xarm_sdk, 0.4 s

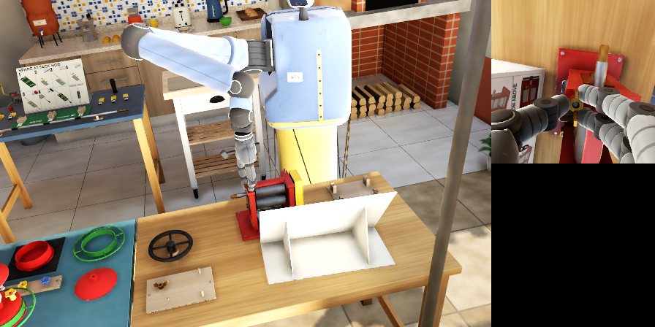R 681 -237 216, 1 1 -100, -96 -29 -1, 6, tips 0 -15 177, 15 14 178, -15 14 178. Base. Camera 1887 -82 1039, -85 -11 -52, -7 99 -11
arm.set_servo_cartesian([680.8, -237.2, 216.0, -179.3, 0.3, -72.9])
arm.set_gripper_position(36)
arm.move_thumb(0.0, -14.9, 176.7)
arm.move_index(15.2, 13.7, 178.1)
arm.move_middle(-15.2, 14.4, 178.3)
base.move(0.0, 0.0, 0.0)

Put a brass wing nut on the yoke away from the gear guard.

arm.set_servo_cartesian([681.5, -236.4, 213.4, -179.3, 0.2, -73.0])
arm.set_gripper_position(0)
arm.move_thumb(0.0, -7.1, 173.5)
arm.move_index(15.2, 8.0, 175.8)
arm.move_middle(-15.2, 6.4, 175.3)
base.move(-0.1, 0.0, 0.0)
